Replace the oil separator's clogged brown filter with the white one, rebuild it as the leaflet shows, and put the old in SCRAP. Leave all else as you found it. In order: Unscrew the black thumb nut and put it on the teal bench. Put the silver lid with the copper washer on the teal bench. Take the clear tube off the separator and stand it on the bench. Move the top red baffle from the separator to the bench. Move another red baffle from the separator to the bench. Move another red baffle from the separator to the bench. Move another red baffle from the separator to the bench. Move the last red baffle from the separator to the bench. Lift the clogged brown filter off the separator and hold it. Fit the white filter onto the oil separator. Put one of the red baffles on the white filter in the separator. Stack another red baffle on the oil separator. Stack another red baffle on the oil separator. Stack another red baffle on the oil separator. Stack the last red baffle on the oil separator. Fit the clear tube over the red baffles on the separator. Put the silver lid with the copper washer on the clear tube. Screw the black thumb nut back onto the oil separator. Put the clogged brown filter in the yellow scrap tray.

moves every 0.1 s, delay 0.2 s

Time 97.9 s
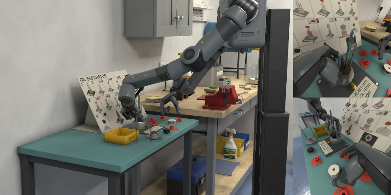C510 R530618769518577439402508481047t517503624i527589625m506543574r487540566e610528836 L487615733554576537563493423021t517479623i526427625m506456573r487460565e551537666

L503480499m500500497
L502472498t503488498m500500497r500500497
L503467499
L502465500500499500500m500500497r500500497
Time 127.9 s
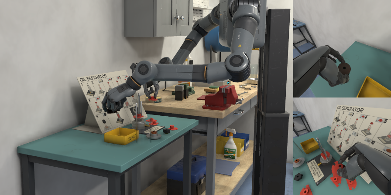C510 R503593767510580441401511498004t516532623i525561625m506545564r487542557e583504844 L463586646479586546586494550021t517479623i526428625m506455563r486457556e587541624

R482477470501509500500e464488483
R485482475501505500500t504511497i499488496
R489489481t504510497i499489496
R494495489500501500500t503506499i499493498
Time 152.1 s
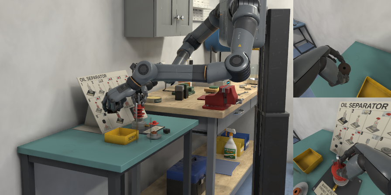C510 R488599737498580440402512519006t517531624i525561625m506545563r486542556e568524826 L463586646479586546586494550021t516479623i526428625m506455563r486457556e587541624

R512498519t500498500i500502500
R518500529500498500500t500494500i500504500m500500502r500499502
R521506535500495500500t500490500i501510500m500499506r500499505
R522519536500491501500t500489500i501511500m500500506r500499505
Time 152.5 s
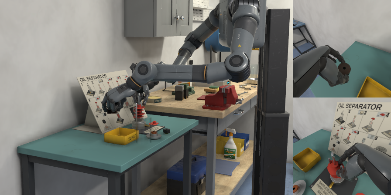C510 R491598742499580440402512518009t516529624i525563625m506545563r486542556e571522829 L462586646479586546586494550021t516479623i526428625m506455563r486457556e587541624

R522531534499487501500m500500506r500499506
R520535531499485500500t500496500m500500506r500499505
R519533529500485500500r500499504
R516525522500489500500m500499504r500500503
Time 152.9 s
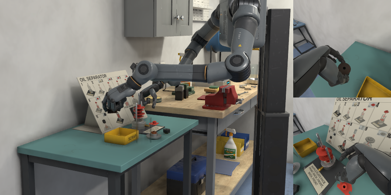C510 R501608758508580440401511503025t516518624i526575625m506545570r487541563e580520836 L463586646479586546586494550021t516479623i526428625m506455563r486457556e587541624

R512516514500493500500
R507508507m500500501
R503503502500499500500
hold
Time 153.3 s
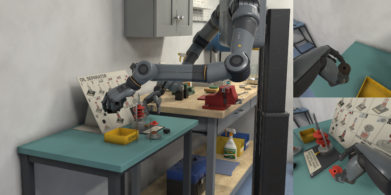C510 R506617767516580442401511488026t516517624i526575625m506543575r487540567e583521836 L463586646479586546586494550021t516479623i526428625m506455563r486457556e587541624

hold
hold
R505509492500501500500t501504500i500496500
R508517485500502500500t500506500i499494500
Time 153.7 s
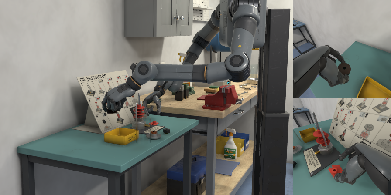C510 R506617767517580442401511487026t516517624i526575625m506544575r487540567e583521836 L463586646479586546586494550021t516479623i526428625m506455563r486457556e587541624

R508520485500502500500i499494500
R504518491t500505500i499493500
R503513496500501500500t500505500i499493500 Lt503487498
R502506499t500505500i499493500
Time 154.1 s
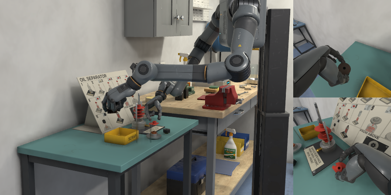C510 R508624762516580442401512489018t517522624i526569625m506544575r487540567e584528832 L463586646479586546586494550021t516479623i526428625m506455563r486457556e587541624

R502503501t500506499i499493499
Rt500505499i499493499
Rt500505500i499494500
Rt501503500i500496499
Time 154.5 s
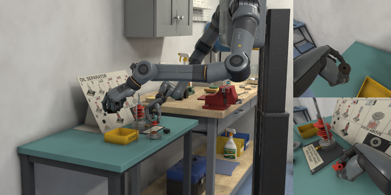C510 R508627761515580442401512490008t517528624i525561625m506544575r487540567e585531830 L463586646479586546586494550021t517479623i526428625m506455563r486457556e587541624

Rt501509498i499491497m500500497r500500498
Rt502514496i499487494r500500497
Rt502514495i499487494m500500497
R502499500t503516496i499484494m500500497r500500497
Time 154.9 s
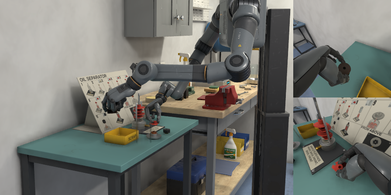C510 R508627761515580442401512490006t516529624i525559625m506544573r487541566e585531830 L463586646479586546586494550021t517479623i526428625m506455563r486457556e587541624

R502490500t503515496m500500497r500500497
R502479499t504510498i499489497m500500497
R500466498500502500500t504506499i499492498m500500497r500500497
R497457496500503500500m500500497
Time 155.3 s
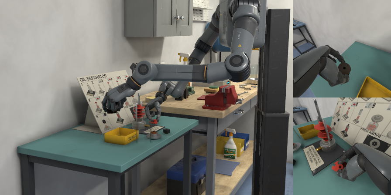C510 R508623761515580442401512490004t514531623i525559625m506544570r487541562e585529831 L463586646479586546586494550021t517479623i526428625m506455563r486457556e587541624

R493453493500506500500t503507499i499491497m500500497r500500497
R489452490500509500500t502509498i499489496m500500497r500501498e479469508
R487452488500510500500t503511497i499488495r500501498
R486452487500510500500t503513496i499487495m500501498
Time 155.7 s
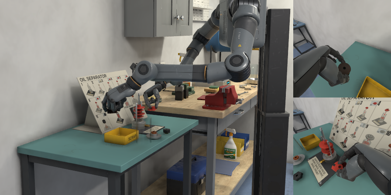C510 R505604759511580441401511498006t516529624i525559626m506544566r487541559e583517838 L463586646479586546586494550021t517479623i526428625m506455563r486457556e587541624

R484458485500509500500t504515496i499486495r500501499
R481465484500507500500t504516496i499485494r500501499
R483477486r500501499
R487487489500501500500t503510498i499489496
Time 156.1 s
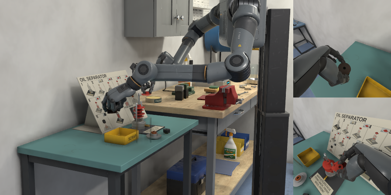C510 R496584753501580440401511513005t516530623i525558625m506545564r487542557e577506841 L463586646479586546586494550021t517479623i526428625m506455563r486457556e587541624

R494496494t503507498i499492497
R499499498
Rm500500501r500500501
hold
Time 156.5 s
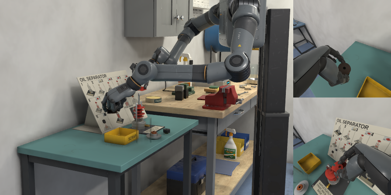C510 R491579749500580441402511515006t516529624i525559625m506545564r486543556e571503839 L463586646479586546586494550021t517479623i526428625m506455563r486457556e587541624

R502501499
R500501493
R498502486e483504488
R496502480e479507484
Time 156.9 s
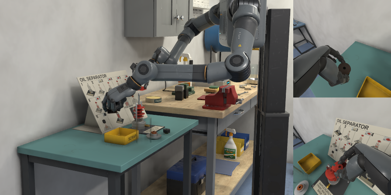C510 R491578749500580440402511515006t516529623i525559625m506545564r486543557e571503839 L463586646479586546586494550021t517479623i526428625m506455563r486457556e587541624

R495502477e478509482
R497502479e480507483
R498502484
R499502492
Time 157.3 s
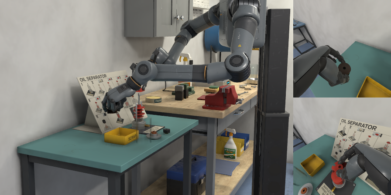C510 R488579740500580440402511514006t516529623i525559625m506545564r486543557e565506834 L463586646479586546586494550021t517479623i526428625m506455563r486457556e587541624

R501502498
R502502500
R502503500
R502505500
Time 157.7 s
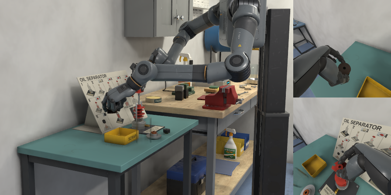C510 R487580737500580440402511515006t516529623i525559625m506545564r486543557e562508832 L463586646479586546586494550021t517479623i526428625m506455563r486457556e587541624

R502507500
hold
R502502501
hold
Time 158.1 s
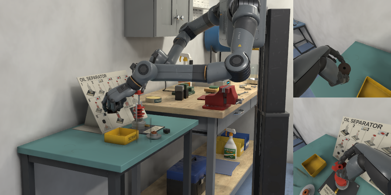C510 R487582736500580440402511514006t516529623i525559625m506545564r486543557e563509831 L463586646479586546586494550021t517479623i526428625m506455563r486457556e587541624

hold
R502507500499500499500
R502512500499500498500
R502509500
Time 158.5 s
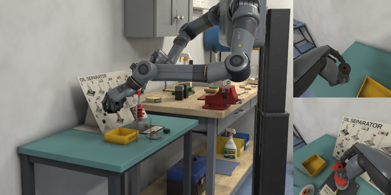C510 R487582737500580440402511514006t516529623i525559625m506545564r486543557e563509831 L463586646479586546586494550021t517479623i526428625m506455563r486457556e587541624

R502504500
Rt502510498i499491497
Rt503511497i499489496
R502503500t503513497i499487495m500500499r500500499
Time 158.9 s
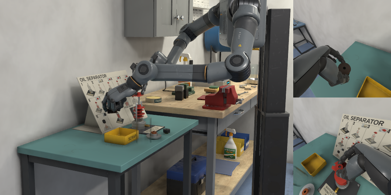C510 R487584737501580439402513514006t517529623i525558625m506545564r486543557e563511830 L463586646479586546586494550021t517479623i526428625m506455563r486457556e587541624

R502500500t503515497i499486495
R502497500t503516496i499485494
hold
Rt504513497i499486495
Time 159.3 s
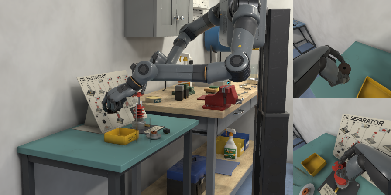C510 R487584737502580440402513514006t516530624i525558625m506545564r486543557e563510831 L463586646479586546586494550021t517479623i526428625m506455563r486457556e587541624

R502503500t503508498i499490497
R501506500t503507498i499492497
R502506500m500500501r500500501
hold
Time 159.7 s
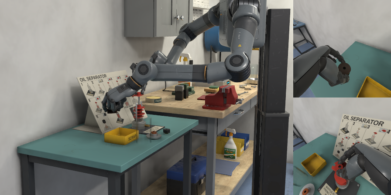C510 R487584737502580440402513514006t516530624i525559625m506545564r486543556e563510831 L463586646479586546586494550021t517479623i526428625m506455563r486457556e587541624

R502501500
hold
R502502500
R502511500500503500500
R502521500500504500500
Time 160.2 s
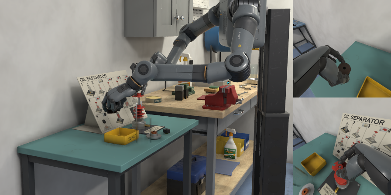C510 R487585736502580440402513514006t516529624i525559625m506545564r486543557e563511830 L463586646479586546586494550021t517479623i526428625m506455563r486457556e587541624

R502523500500503500500e497515488
R502520500
R502512500
hold
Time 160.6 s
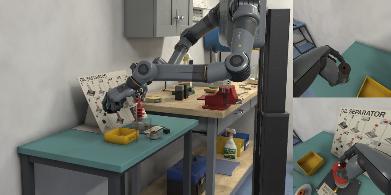C510 R487593736499580440403513519006t516529624i525559625m506545564r486543557e564517828 L463586646479586546586494550021t517479623i526428625m506455563r486457556e587541624

hold
hold
R502501500t501504499i499496499
R502502500t500499500i500499500
Ri500501500
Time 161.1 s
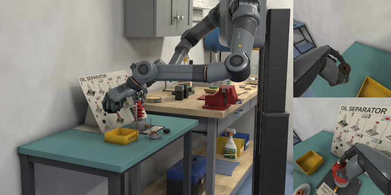C510 R487595736499580440403513519006t516529624i525559625m506545564r486543557e565519827 L463586646479586546586494550021t517479623i526428625m506455563r486457556e587541624

R502501502t500498500i500501500
R506499509t500498500i500502500
R511497517t500497500i500503500
R514494521501499500500t500493500i501511499m500499504r500499503
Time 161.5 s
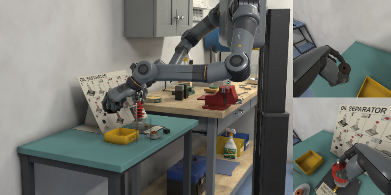C510 R487595737499580440403513519009t516527624i525560625m506545564r486543557e565519827 L463586646479586546586494550021t517479623i526428625m506455563r486457556e587541624

R515489517501498500500t501488500i502515499m500499507r500499505
R510483503503497501500t501484500i502518500m500499507r500499505
R505477486506495502500t501482500i502518500m500500506r500499505e478480495
R502470471509493502500t500482500i502517500r500499504e466476487
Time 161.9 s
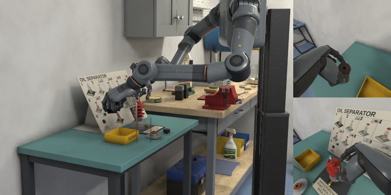C510 R493591745500581441402513517024t517518624i526573625m506544569r487542561e570514833 L463586646479586546586494550021t517479623i526428625m506455563r486457556e587541624

R501467461511492502500t500485500i502514500r500499503e461478479
R502473455512491503500t500492500m500500501r500499502e458484469
R503482450513489504500m500500501r500500501e457489460
R503492449514489504500r500500501e459493453
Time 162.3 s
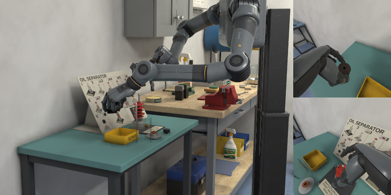C510 R493578731503588453401507508055t517497624i528593625m506544574r487540566e560506830 L463586646479586546586494550021t517479623i526428625m506455563r486457556e587541624

R502497449514489503500
R502499447514489503500
R502500447513489504500e473495440
R502500448513489504500e479493439
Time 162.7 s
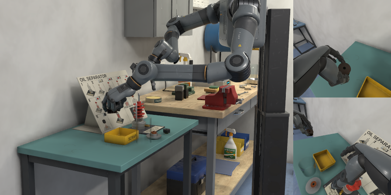C510 R493575709504596473400502492057t517496624i528595625m506544575r487540567e543502812 L463586646479586546586494550021t517479623i526428625m506455563r486457556e587541624

R502502450513489504500e485494437
R503509458511491504500
R503519467509493503500
R502531480505495502500
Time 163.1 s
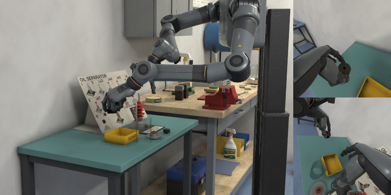C510 R492576688502600493403500476057t517496624i528595625m506544575r487540567e533500786 L463586646479586546586494550021t517479623i526428625m506455563r486457556e587541624

R501539492e508521478
R502535500
R502523502
R502513501500500500500
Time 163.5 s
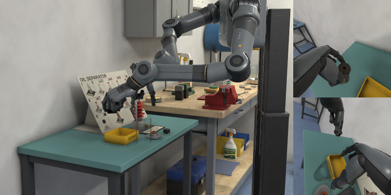C510 R492589680500600500405500470057t517496624i528595625m506544575r487540567e535505771 L463586646479586546586494550021t517479623i526428625m506455563r486457556e587541624

hold
hold
hold
hold
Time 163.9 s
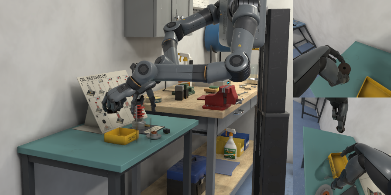C510 R492594680500600500405500470057t517496624i528595625m506544575r487540567e536509769 L463586646479586546586494550021t517479623i526428625m506455563r486457556e587541624

hold
R502500502
hold
hold
hold
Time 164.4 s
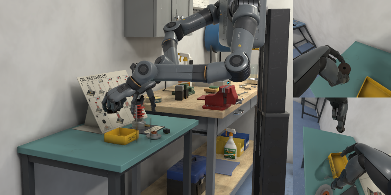C510 R492594680500600500405500470057t517496624i528595625m506544575r487540567e536509770 L463586646479586546586494550021t517479623i526428625m506455563r486457556e587541624

Ri500501500m500500501
Rt500498500i500504500m500501512
Rt500495499i501507499m500512532
Rt500492498i501508499m500542546
Rt500493498i501507498m500555537
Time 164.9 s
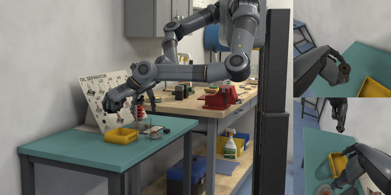C510 R492594680500600500405500470059t517495624i528598625m506544582r487540567e536509770 L463586646479586546586494550021t517479623i526428625m506455563r486457556e587541624

Rm500550518
Rm500528502
Rm500512499
hold
